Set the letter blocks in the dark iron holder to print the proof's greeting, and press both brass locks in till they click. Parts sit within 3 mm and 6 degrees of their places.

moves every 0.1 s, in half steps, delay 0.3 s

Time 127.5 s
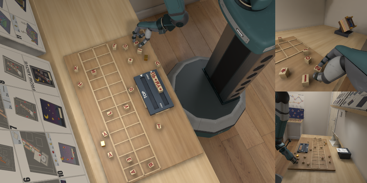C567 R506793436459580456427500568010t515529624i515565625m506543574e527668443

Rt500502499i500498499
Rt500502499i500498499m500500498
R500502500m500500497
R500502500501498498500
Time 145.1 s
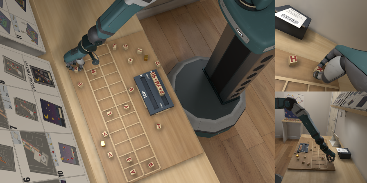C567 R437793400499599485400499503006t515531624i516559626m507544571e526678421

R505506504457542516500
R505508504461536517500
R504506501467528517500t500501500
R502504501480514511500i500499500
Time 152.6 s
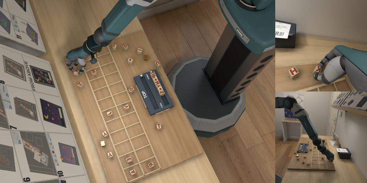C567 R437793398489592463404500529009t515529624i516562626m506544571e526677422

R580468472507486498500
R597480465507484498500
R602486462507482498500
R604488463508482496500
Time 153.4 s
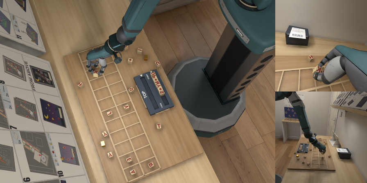C567 R463782390492593463402499520009t515529624i516562626m506544571e533655416

R607498460507476498500
R607504460507474498500
R605510459506474500500
R605514459506474500500
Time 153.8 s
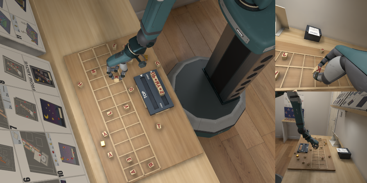C567 R486779383498595468400499505009t515529624i516562626m506544571e540647411

R604516461506472500500
R604514461506470500500
R602512462506472500500
R585510468504476499500
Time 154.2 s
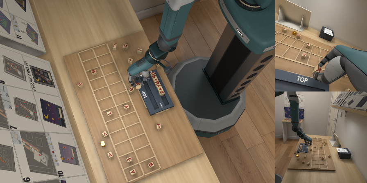C567 R508781375503596473401499486009t515529624i516562626m506544571e545644402

R563510473502480501500
R534506483
R513502493500496500500
hold
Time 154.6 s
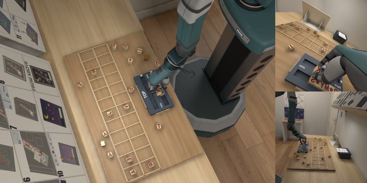C567 R529784369507597479406500467009t515529624i516562626m506544571e550645393

R503500499501500498500
hold
hold
R498508499496504499500
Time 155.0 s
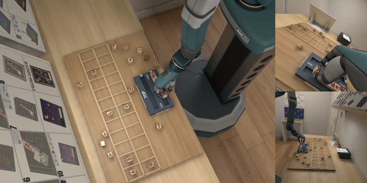C567 R533784367508598479408499462009t515529624i516562626m506544571e551646390

R497516501494508498500
R499516502
R500512500498502499500
R500510500
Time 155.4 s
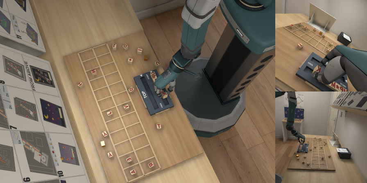C567 R533785367508597479407500463009t515529624i516562626m506544571e551647390

R500508500
R499508502
R499508502
R499508502
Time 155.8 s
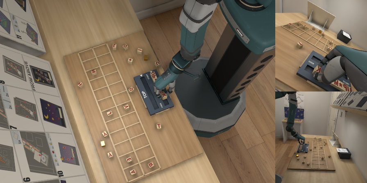C567 R533788367509597477406500466009t515529624i516562626m506544571e550650389

R499510502
R499508504
R496502505500500500500
R498502506
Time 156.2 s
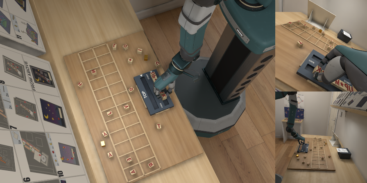C567 R533790367509597477406500466009t515529624i516562626m506544571e549652388

R499502504500500500500t501502500m500500499
Rt500501500i500499500
Rt500499500i500501500m500500501
Rt500496500i500504500m500500501
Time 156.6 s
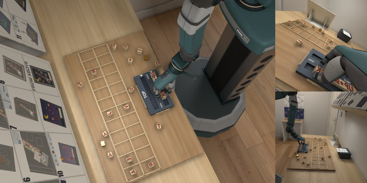C567 R533791368508597477406500466009t515529624i516561625m506544571e548653388

Rt500495500i500505500
hold
Ri499504500
Rt499497500
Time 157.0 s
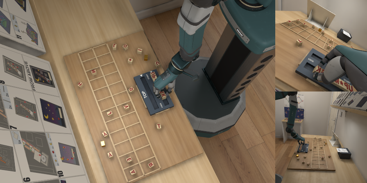C567 R533791368508597477406500466010t515528624i516562625m506544572e548653389

Ri499503500
Rt499497500
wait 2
Ri500502501
R498498499t500500501i500501500m500499502
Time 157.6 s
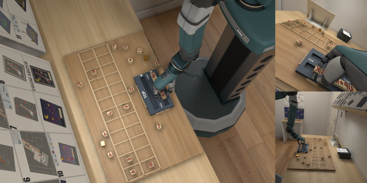C567 R533791368508597477406500466017t515524624i515567625m506544572e548653389

R492480493t500501501i500499500m500499501
R481464480500498500500t501502500
R459468456i500499500
R438482430500496500500t500501500i499502500m500500501
R425488418500496500500i500503500
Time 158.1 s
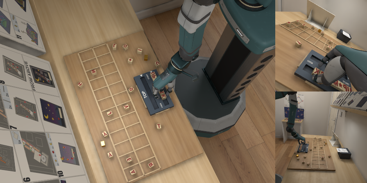C567 R532788367508597477406500466017t515523624i516567625m506543573e549651389

R423486418
R425484418498498499500
R425486418m500500501
R423494418499498502500
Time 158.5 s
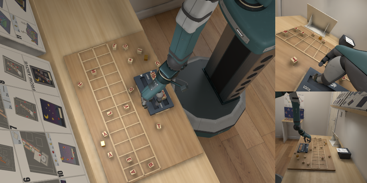C567 R518784352509597477407500463017t515524624i515568625m506543574e552647389

R423502418499498502500
R424508420499498502500
R424512420
R424514420
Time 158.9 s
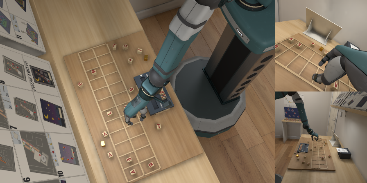C567 R502782334510597477408500462017t515524624i516569625m506543574e551651386

R427514423497500501500
R442516438
R459516458499498502500
R477510478
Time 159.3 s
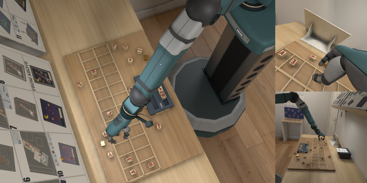C567 R486785316510597477408501461017t515524624i516569625m506543575e548665382

hold
hold
hold
hold
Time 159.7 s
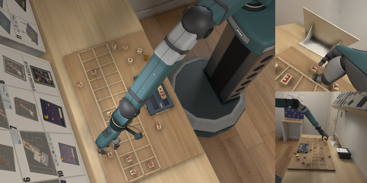C567 R478787308510597477408500460017t515524624i516569625m506543575e547678379

R498504485
R498508472498500499500
R500516479
R500522494500500500500
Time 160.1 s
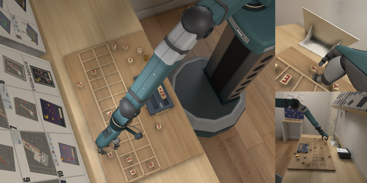C567 R478787308510597477408500460017t515524624i516569625m506543575e547678379

R500522500
R500518500t500505500i499496500
hold
Rt500505500i500496500
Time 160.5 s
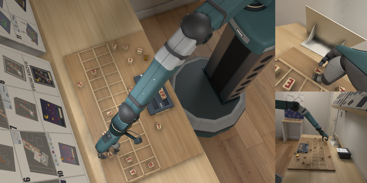C567 R478791304511597476409500460017t515524624i516569625m506543575e547684378

Rt500504500i500495500
Rt500504500i500495500
Rt500504500i500495500
R500500500t500504500i501495500
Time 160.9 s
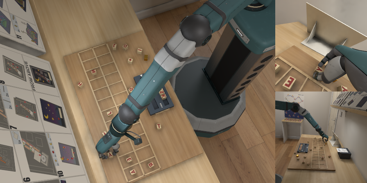C567 R478793304511597476409500460010t515530624i515565625m506543575e547687378

Rt500501500i500498500
Rt500502499i500497499m500500498
R500502500m500500497
R500502500498502499500t500505499i501496499
R499502502489514496500m500500498
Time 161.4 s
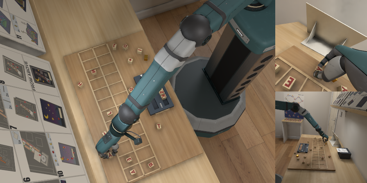C567 R478793304511597476409500460005t515532625i515561626m506543574e547686378

R501504504478528491500
R503506505466536489500
R503506505457540491500
R502506507456536493500
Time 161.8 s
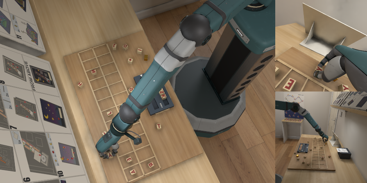C567 R478793304511595470406500466004t515533625i516560626m506543571e547686378

R503506505462528494500t501503499i500497499m500500499
R501506503478516497500t500501500i500499500
Rt500499500i500501500m500500501
Rt500497500i500503500m500500501
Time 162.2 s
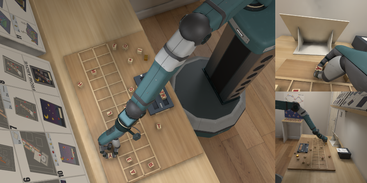C567 R478793304504581441400500492004t515533625i516560626m506543571e547685379

Rt500495500i500505500
Rt500491500i499509500m500500501
Rt500494500i499507500m500500502
Ri499503500
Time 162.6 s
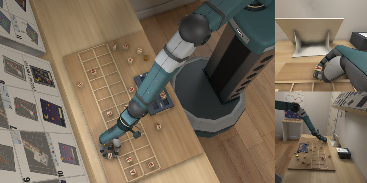C567 R479794304502577436400501497007t515531625i516562626m506544572e547687379

hold
Rm500500501
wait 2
R500496500t500498500i500502500
R500484500506496502500
R499472497514490502500
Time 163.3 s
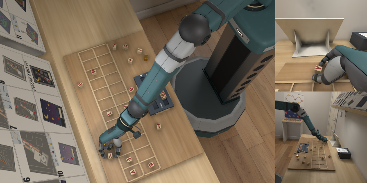C567 R478794304502577436400500497018t515524625i515569626m506543574e547687379

R499474496532476504500
R499484491546464506500
R499490491549454511500
R499494491548450515500
